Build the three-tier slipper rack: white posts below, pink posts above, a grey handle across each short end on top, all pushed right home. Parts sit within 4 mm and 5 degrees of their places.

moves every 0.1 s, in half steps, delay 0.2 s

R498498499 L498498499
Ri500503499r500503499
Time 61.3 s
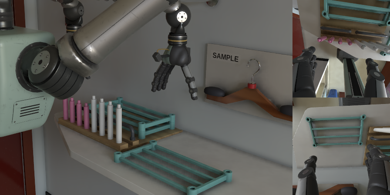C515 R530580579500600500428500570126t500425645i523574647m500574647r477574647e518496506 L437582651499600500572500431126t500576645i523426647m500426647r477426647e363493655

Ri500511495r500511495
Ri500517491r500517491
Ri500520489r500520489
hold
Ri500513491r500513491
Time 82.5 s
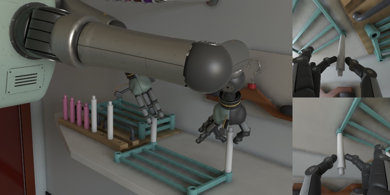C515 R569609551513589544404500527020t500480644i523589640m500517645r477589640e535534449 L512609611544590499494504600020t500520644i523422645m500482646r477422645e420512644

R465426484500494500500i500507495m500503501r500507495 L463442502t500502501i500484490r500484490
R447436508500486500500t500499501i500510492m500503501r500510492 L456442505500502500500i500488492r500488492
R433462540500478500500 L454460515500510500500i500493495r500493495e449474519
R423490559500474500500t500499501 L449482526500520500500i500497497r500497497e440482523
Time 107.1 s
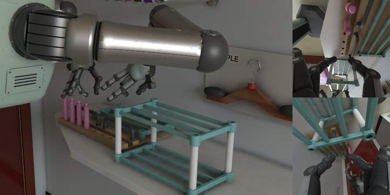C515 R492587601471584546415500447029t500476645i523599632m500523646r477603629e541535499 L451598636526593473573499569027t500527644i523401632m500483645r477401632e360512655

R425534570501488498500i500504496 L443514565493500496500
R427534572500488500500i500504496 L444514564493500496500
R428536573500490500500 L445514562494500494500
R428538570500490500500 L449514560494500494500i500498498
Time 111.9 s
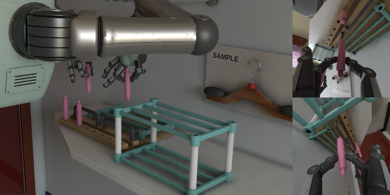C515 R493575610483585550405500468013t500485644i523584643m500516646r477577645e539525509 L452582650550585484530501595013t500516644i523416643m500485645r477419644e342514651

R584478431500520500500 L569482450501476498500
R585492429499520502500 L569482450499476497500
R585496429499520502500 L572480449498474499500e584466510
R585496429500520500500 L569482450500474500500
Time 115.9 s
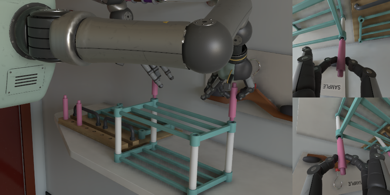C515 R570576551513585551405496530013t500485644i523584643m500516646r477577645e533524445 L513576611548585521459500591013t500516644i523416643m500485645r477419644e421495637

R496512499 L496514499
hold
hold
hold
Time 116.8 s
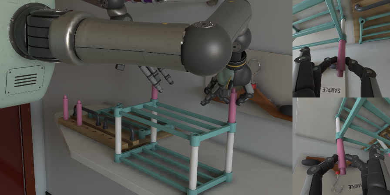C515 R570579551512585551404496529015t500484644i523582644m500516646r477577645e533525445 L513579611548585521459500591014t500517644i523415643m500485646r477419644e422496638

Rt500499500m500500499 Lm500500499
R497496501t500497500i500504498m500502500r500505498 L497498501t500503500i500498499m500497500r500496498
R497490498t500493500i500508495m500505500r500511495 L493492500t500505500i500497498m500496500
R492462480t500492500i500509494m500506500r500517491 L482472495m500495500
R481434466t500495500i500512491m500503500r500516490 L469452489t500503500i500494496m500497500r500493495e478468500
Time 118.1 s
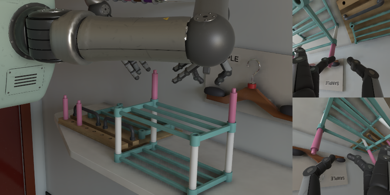C515 R548567561504585553401497512030t500475644i523599633m500523646r477602630e536522452 L492573619551585513476500597029t500524645i523404635m500477647r477401632e393496650

R418530566500480500500r500502498 L434526550500524500500i500496496
R418530571502480501500e520508571 L435528551500524500500
R418530571500480500500e518506579 L435528551500524500500i500496497
R418528571501480498500e513510585 L435526551500524500500
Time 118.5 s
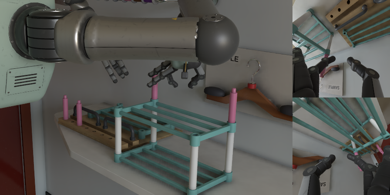C515 R532573573498585553400498499030t500475644i523602629m500523646r477601631e540523463 L480577628553585504492500600030t500525645i523401632m500477647r477398630e376503655

R417530568501480498500e511516589 L435526551500524500500
R418530566501480498500e505516591 L437526549500524500500
R419530569500478500500e500516595 L437526549501526498500
R420530567502480501500e493516594 L437526549503524499500e445524485
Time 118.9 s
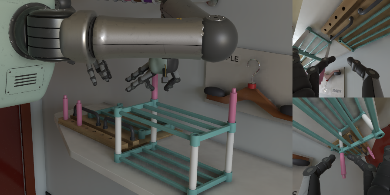C515 R514580589490585552401498484030t500475644i523602629m500523646r477601631e543525481 L467584639553585494510501600030t500525645i523397629m500477647r477398629e356511654

R419528569502480501500 L435526548502524501500e454510486
R420528567501480498500 L438524548500524500500
R418534566501480498500 L438530548500524500500
R420528567503480499500 L439526549502524501500
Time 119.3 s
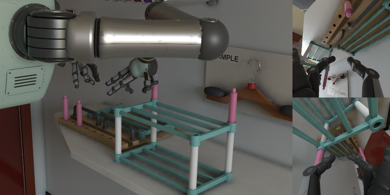C515 R494588606481585550406498467030t500475644i523602629m500523646r477601631e540529507 L451590650551585484530500595030t500525645i523397629m500477647r477398629e340517650

R420528567501480498500 L438526548502524501500
R420528567500480500500 L439526546502524501500
R420530567502480501500 L439526546500524500500
R421530565503480499500 L439524546500524500500
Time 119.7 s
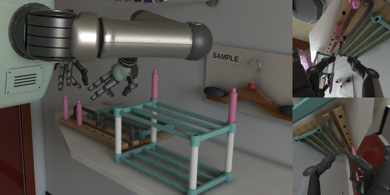C515 R478594619476585547411499455030t500475644i523602629m500523646r477601631e534532522 L439596660548584476545500589030t500525645i523397629m500477647r477398629e336520649

R420528567501480498500e438504584 L440524544502524501500
R421528565501480498500 L445524540502524501500
R426526562503482499500 L450522536502520501500
R436524554502484501500 L459520530502516501500
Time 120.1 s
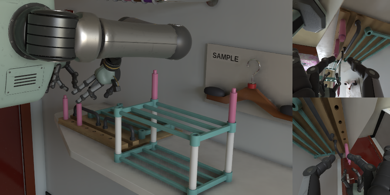C515 R461601634469585542419499442030t500475644i523602629m500523646r477601631e522535540 L426602670543584468560500580030t500525645i523397629m500477647r477398629e337520649

R449516541502488501500 L470516521502514501500
R462512528501492498500 L478514515500510500500e527490510
R480506513501496498500 L488506507500506500500e518492509
hold
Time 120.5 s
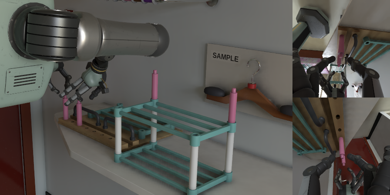C515 R445606647464585538427500432030t500475644i523602629m500523646r477601631e507536555 L415607678538584462571500571030t500525645i523397629m500477647r477398629e342520651

hold
hold
L499498497
hold
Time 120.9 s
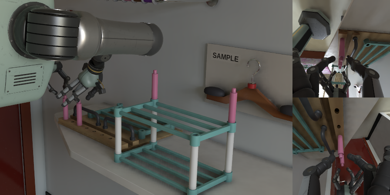C515 R443607649464585538428500431030t500475644i523602629m500523646r477601631e506536555 L415608679537584461572500569030t500525645i523397629m500477647r477398629e342519651

R502498497
R503498495
hold
hold
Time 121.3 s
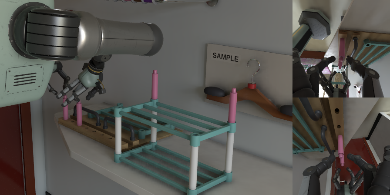C515 R444607649464585538428500431030t500475644i523602629m500523646r477601631e506536555 L414608679537584461572500569030t500525645i523397629m500477647r477398629e342519651

hold
R491518506 L510516488502500501500
R485538516 L520532480
R481544518 L521540478e512524508
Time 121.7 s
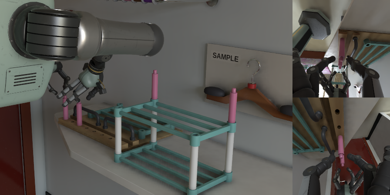C515 R444607649464585538428500431030t500475644i523602629m500523646r477601631e505537556 L415608679537584461572500570030t500525645i523397629m500477647r477398629e343520651

R483538518m500499500r500502498 L518538480t500499500m500502500e510524507
R484534513t500504500m500495500 L515534481t500495500m500505500e513516506
R487526508t500507500m500492500 L514524483t500492500m500509500e513508506
R491516503t500511500m500490500 L508512488t500489500m500505500
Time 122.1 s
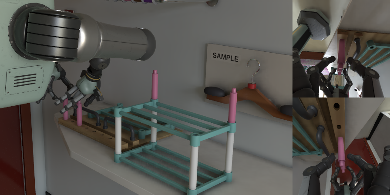C515 R440617653463585538428500431029t500475644i523602629m500523646r477601631e498541559 L419617675536585462572500569029t500524645i523397629m500478647r477398629e344524652

Rt500502500i500500501m500495499r500502498 L502502494t500495500m500505500
Rt500511496i500497503m500481492r500500499 Lt500496499m500508497
Rt500521489i500494505m500466480r500497502 Lt500487493i500505504m500527487r500505504
Rt500529485i500492507m500459473r500495504 Lt500476487i500506505m500540475r500506505
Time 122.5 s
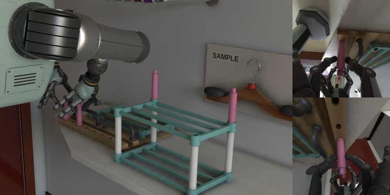C515 R438620655463585538428500431017t500481645i523603629m500517647r477600631e496542560 L421620673537585462572500569018t500518645i523397629m500482647r477398629e345524652

Rt500528485i500493506m500461474r500495504 Lt500472484i500506505m500542471r500506505
Rt500528485i500495504m500460474r500496503 L501496496t500472484i500506505m500542472r500506505
Ri500496503r500497502 L503496495t500472485i500506505r500506505
Ri500496502 Li500507505r500507505
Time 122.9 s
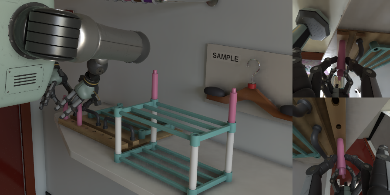C515 R438620655464585538428500431014t500483644i523594637m500514645r477592638e496542560 L420620673537585462572500569013t500517644i523403634m500485646r477403634e345524652

Lt500473486i500507505r500507505
Li500506504
Rt500527486i500495503r500501499 Li500506504r500505503
R501488496i500493504 L499490497
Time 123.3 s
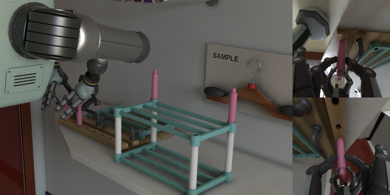C515 R438620654464585538428500431014t500483643i523588640m500514645r477587641e496542560 L421620673537585462572500569013t500516644i523410639m500485646r477410639e345524652

R501468496 L501476496
R511454483500502500500 L503468492r500503501
R529450459499506502500i500497501 L508466484501498498500
R546450437499510502500 L518468469500496500500r500503502
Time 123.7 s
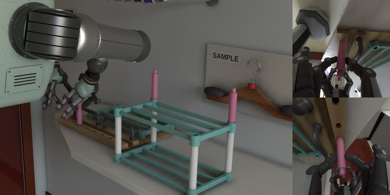C515 R438617654464585538428500431014t500483643i523583643m500514645r477585643e497541560 L421618673537585462572500569013t500516644i523415642m500485646r477414642e344524652

R554446425502512501500i500497501 L530468450502494501500r500504502
R556444422500514500500 L537468440500492500500
R557444420500514500500e567476438 L536468438500490500500r500502500
R554444421500514500500e561474437 L536468438500490500500r500501500
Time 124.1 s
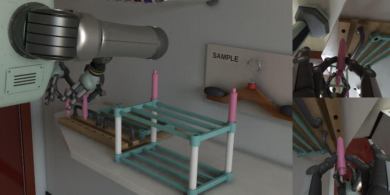C515 R449605641466585541422500437014t500483643i523579644m500514645r477584643e516537547 L426611666538585464569500572013t500516644i523415642m500485646r477418644e340523650

R554444421499514502500e556474434 L538468439498490499500r500502501
R556446422497512501500 L539468440498490499500
R558444423498512499500 L541468438501490498500
R556446422500514500500 L539468437501490498500
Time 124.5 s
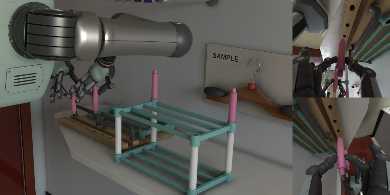C515 R460594627470584545417500445014t500483643i523579645m500514645r477584643e526533535 L433605655540585466564500577013t500516644i523415642m500485646r477420644e338522649

R556444422500514500500 L539466437500490500500
R556444422499514502500 L539466437500492500500e523484508
R556446422499512502500 L538468439498492499500
R557450420498512499500 L538468439498490499500
